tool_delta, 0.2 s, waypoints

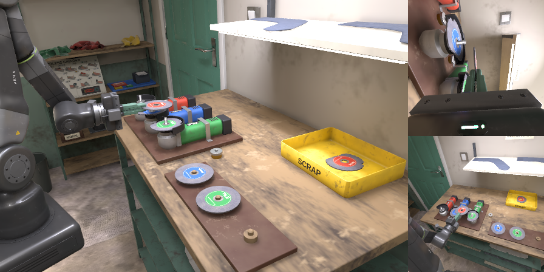R -223 335 983, 90 6 43, 5 -100 3, 2. Base. Camera 474, -3 42 91, 100 7 0

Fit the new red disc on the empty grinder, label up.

R563501500498501500498 B500500500
